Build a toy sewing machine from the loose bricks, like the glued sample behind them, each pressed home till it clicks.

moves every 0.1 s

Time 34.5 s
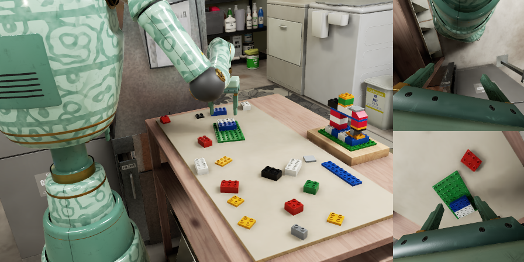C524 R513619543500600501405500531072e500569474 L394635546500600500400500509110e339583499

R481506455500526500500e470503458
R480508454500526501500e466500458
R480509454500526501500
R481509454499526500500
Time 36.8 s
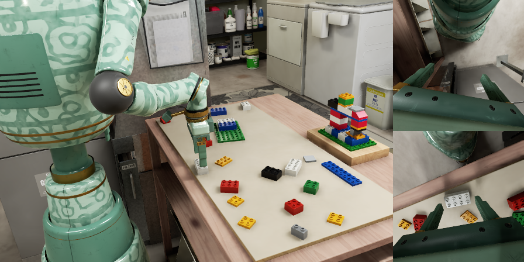C524 R492631487501600500483500599075e448556432 L394635546500600500400500509110e339582499

R500521498500500501500
R500516499
R500507500
hold
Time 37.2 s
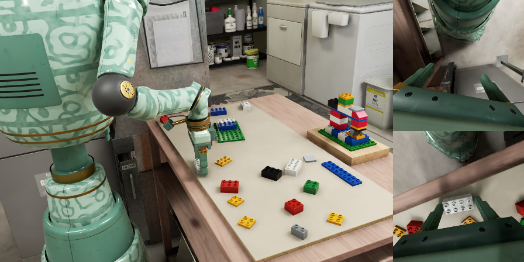C524 R492637487500600500483500599075e449558434 L394635546500600500400500509110e339582499

hold
R500500500500500500480
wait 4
R500500500500500500490
hold
hold
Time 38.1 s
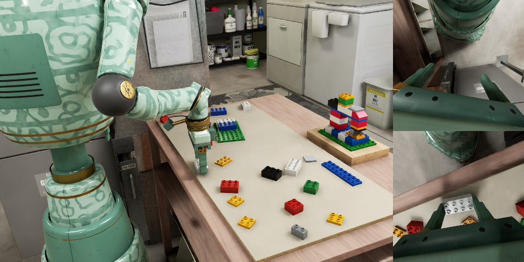C524 R492637487500600500483500599062e449558434 L394635546500600500400500509110e339582499

R502492503500495500500
R504483509500488500500
R510482522500480500500
R517485534500473500500
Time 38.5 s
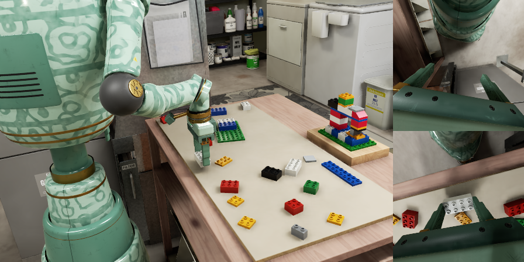C524 R494632492500600500466500594062e456559434 L394635546500600500400500509110e339582499

R521490543500470500500
R523493547500470500500
R523495548500470500500
R523495548501470500500e546512536
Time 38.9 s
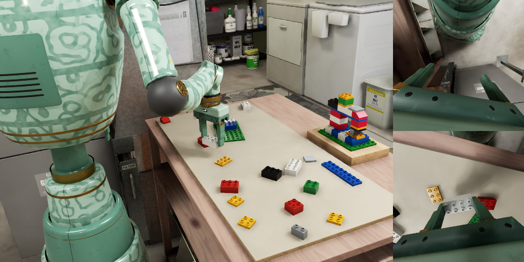C524 R503629513500600500427500569062e479565445 L394635546500600500400500509110e339582499

R523495548501470500500
R523496547500470500500
R523499547500470500500
R522504546501470500500
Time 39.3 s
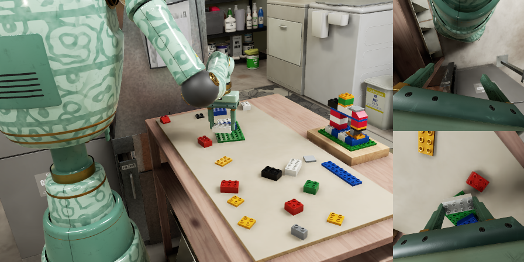C524 R513628534499600499404500528062e497567464 L394635546500600500400500509110e339583499

R517512535501473500500e515503535
R511518523501477500500
R504516511501486500500
R500511502
